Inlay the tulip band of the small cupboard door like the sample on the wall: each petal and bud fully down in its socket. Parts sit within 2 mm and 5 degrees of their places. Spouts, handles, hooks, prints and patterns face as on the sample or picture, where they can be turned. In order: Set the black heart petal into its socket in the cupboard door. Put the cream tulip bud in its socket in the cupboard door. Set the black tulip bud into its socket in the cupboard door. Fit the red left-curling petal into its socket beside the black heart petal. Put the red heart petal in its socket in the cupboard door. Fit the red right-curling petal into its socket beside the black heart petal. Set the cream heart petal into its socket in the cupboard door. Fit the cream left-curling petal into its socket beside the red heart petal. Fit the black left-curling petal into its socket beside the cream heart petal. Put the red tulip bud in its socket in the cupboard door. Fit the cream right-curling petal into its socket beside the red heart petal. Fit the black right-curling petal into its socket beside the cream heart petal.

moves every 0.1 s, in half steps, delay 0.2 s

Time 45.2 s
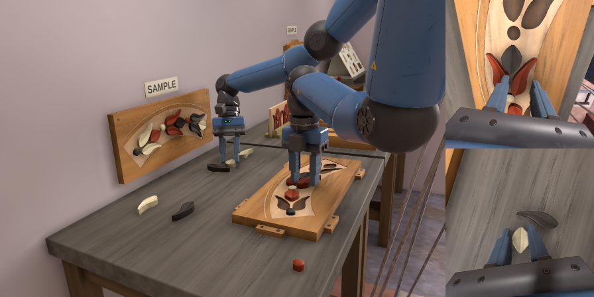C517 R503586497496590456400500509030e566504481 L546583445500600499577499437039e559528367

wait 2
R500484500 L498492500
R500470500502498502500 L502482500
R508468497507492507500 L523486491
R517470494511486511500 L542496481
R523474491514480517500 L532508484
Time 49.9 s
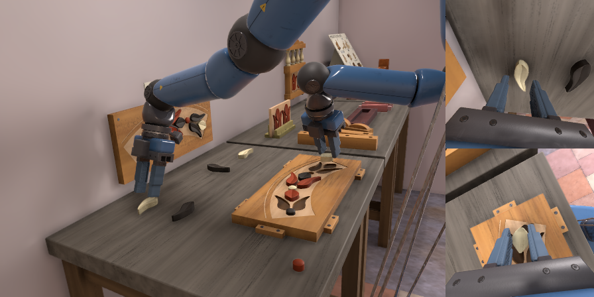C517 R571578477529590532570502429030e632528443 L452583441478594473578500437039e517502402

R502500500
hold
hold
R498508498 L500508500
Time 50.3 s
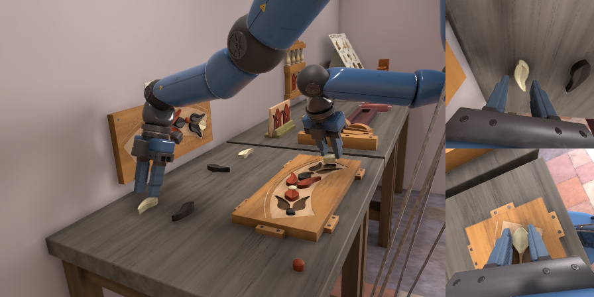C517 R572578477531590532572500431030e632528443 L452583441478594473578500437039e517502402

R498514498 L500518498
R500516500 L500518498
R500514500 L498514500
R500514500 L500508500
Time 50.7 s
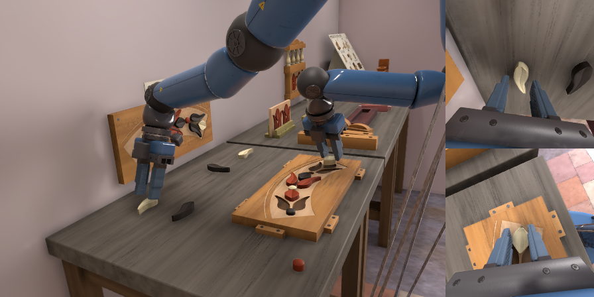C517 R572581477531590532572500431030e632528443 L452585441478594473578500437039e515500403

R500514500
R502516502
R502518502
R502512502
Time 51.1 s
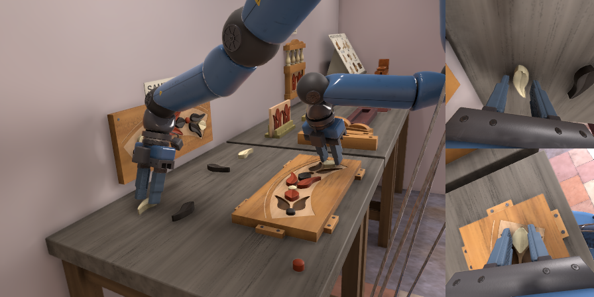C517 R572583477531590532572500431030e632528443 L452587441478594473577500437039e515499403

R502506500
hold
hold
hold
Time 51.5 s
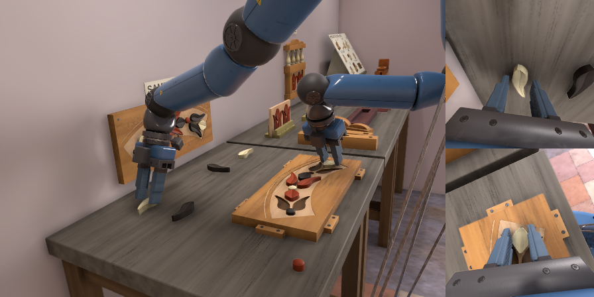C517 R572583477531589532572500431030e632528443 L452587441478594473578500437039e515499403

hold
hold
R500506500500500500510 L500500502500500500461
hold
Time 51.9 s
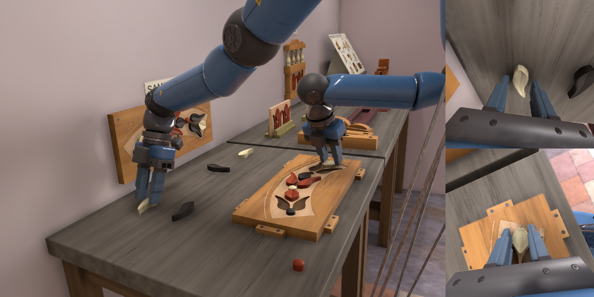C517 R572583477531589532572500431030e632528443 L452587441478594473578500437039e515499403

hold
hold
hold
R502498500
hold
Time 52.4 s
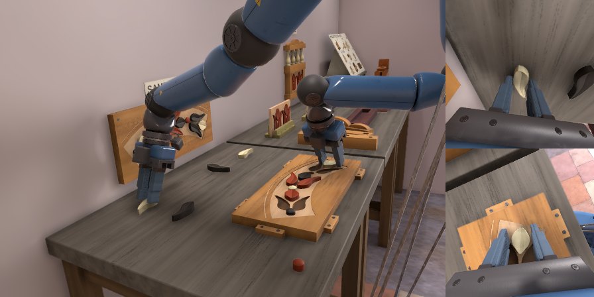C517 R572584477531589532572500431040e632528443 L452587441478594473578500437025e515499403

hold
hold
hold
R500482500 L498484500
R496464500500502502500 L500470500500502500500
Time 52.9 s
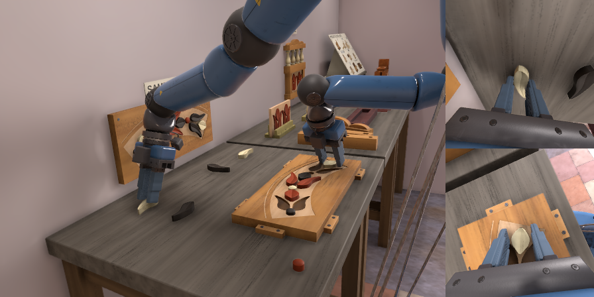C517 R572584477531589532572500431040e632528443 L452587441478594473578500437024e515499403

R484466504505508508500 L510466497502510498500
R469476507508514515500 L522468496504520498500
R455484511510520521500 L531474493504530498500
R447488514511524525500 L537482492504536498500
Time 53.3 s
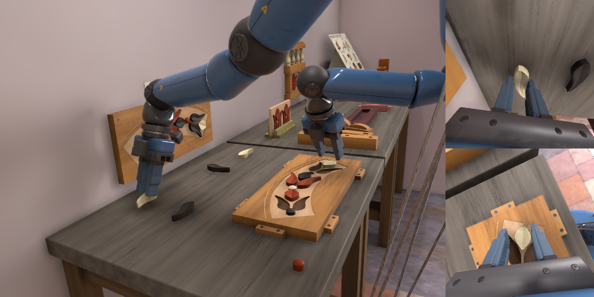C517 R570578478528590533569505428040e631528443 L453581441477594475574500433024e521507397

R445492514511526527500 L537488492504538498500
R445494514511526527500 L537492492504540498500
R443496514509526527500 L537496492504540498500
R443496514507526527500 L537498492504538498500
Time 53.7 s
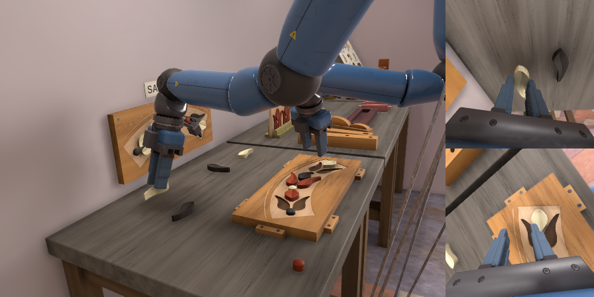C517 R558576481517592536552522418040e625529444 L461577439473595485553502415024e531517387

R443498514505526528500 L539500492504538498500
R443500514503526528500 L539500492502538500500
R441500514503528528500 L540500494502538500500
R441500514501528526500 L540500494502538500500
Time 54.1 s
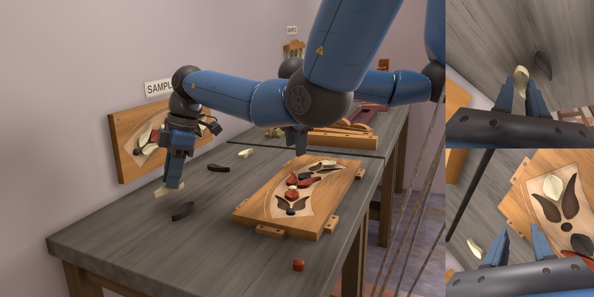C517 R546575484506592538529535411040e619529445 L470576437472596496526504404024e540523378

R441498513501528526500 L537500492502538500500
R443498512499528526500 L537500492502538502500
R441498514497528526500 L539500492500538502500
R441498514497528526500 L541502491500538502500
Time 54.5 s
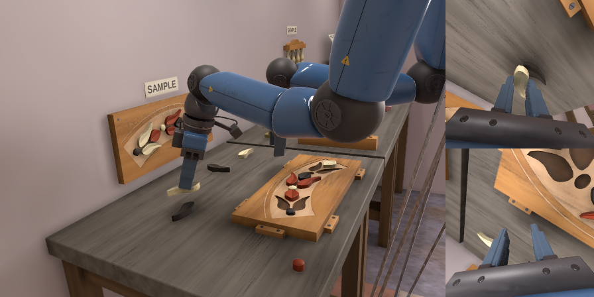C517 R533575487496592539502539408040e612529447 L478576436472596506497505400024e547526370

R441498514497530525500 L539502492500538502500
R441500514495530525500 L539500492500538502500
R439500515495530525500 L539500492500538502500
R441502513494528523500 L541502491500540502500
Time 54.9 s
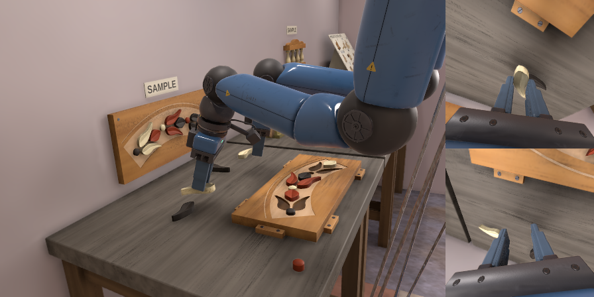C517 R519575490487592538474534410040e603528449 L487577434473595514468505405024e554528363

R441502513492528523500 L541502491500540502500
R441502514490530523500 L541500491500538502500
R439504515490530523500 L541500491500538502500
R439508515490530521500 L541502491500538502500
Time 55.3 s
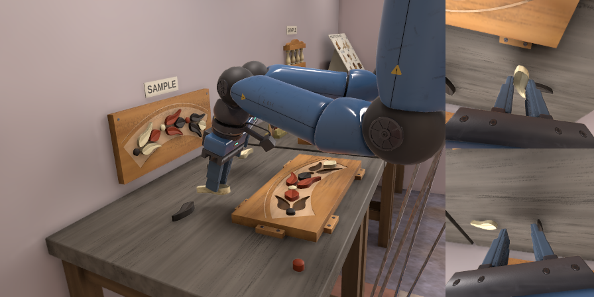C517 R506576493479591537449522417040e594526452 L496577432477595522442504419024e559529356

R445512512488528519500 L541500491500538502500
R451518511490524517500 L541500491500538502500
R463524508493518513500 L541500489500538502500
R474524505495512509500 L541500489500538502500
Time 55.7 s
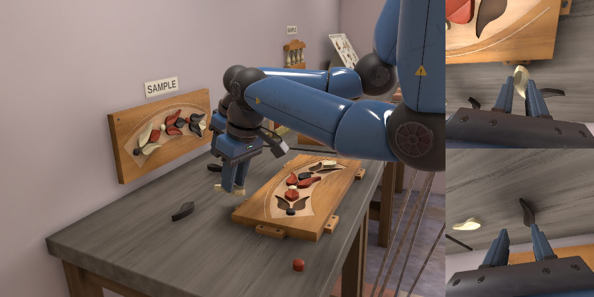C517 R493578496474590535429506430040e585523455 L505577431482594528421503439024e564529350

R488514501496506504500 L541500489500538504500
R496504500498502502500 L543500489500538502500
R502500500 L543500489500538502500
L543502489500538502500
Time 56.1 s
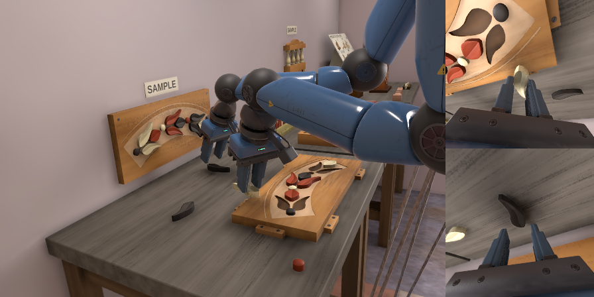C517 R489582497472590534424500435040e582521456 L514577428489594533406501465024e568528344

L543504489500538500500
L541504489500538500500
L535504492502532500500
L529504493502526500500
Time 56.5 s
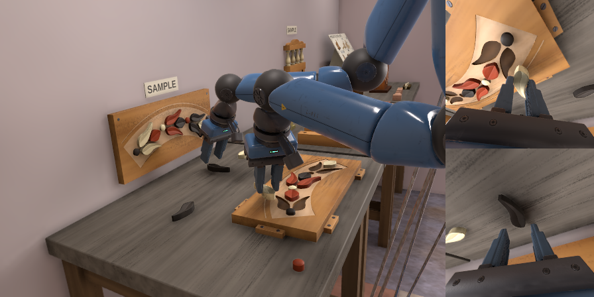C517 R489582497472590534424500435040e582521456 L524577426498594535400500493024e571527340

L521504494500520500500
L516506496500514500500
L508506497500508500500
hold
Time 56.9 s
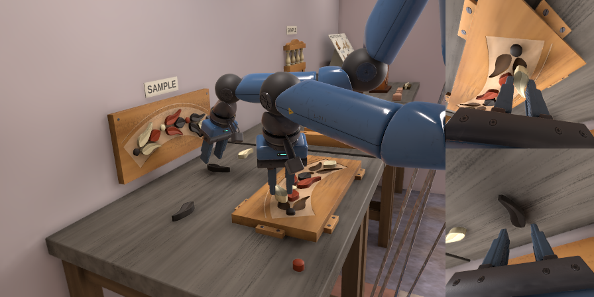C517 R489582497472590534424500435040e582521456 L529578425504594535401500512024e572527338

hold
hold
R500510498 L500506500
R500520498 L498512498500498500500
R500520500 L498514498
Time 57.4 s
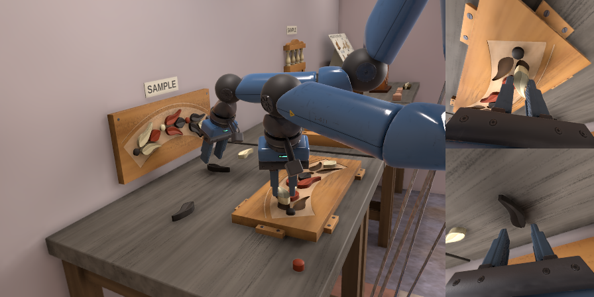C517 R489582497472590534424500435040e582521456 L530579424505594535401500514024e572527338

R500516500 L500512498
L500514500
L500516502
L500518502
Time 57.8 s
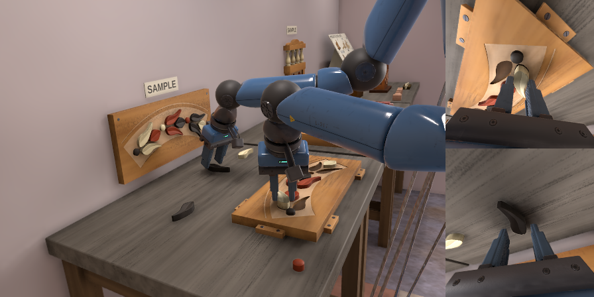C517 R489587497472590534424500435040e581521456 L530582424505594535401500514024e572527338

L500518502
L500512500
L500506500
hold
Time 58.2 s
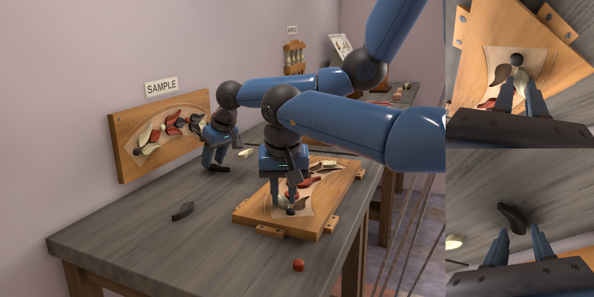C517 R489586496471590534424500435040e581521456 L530583424505593535401500513024e572527338

hold
hold
R500500500500500500460 L500506500498500500510
L500506500498500500508
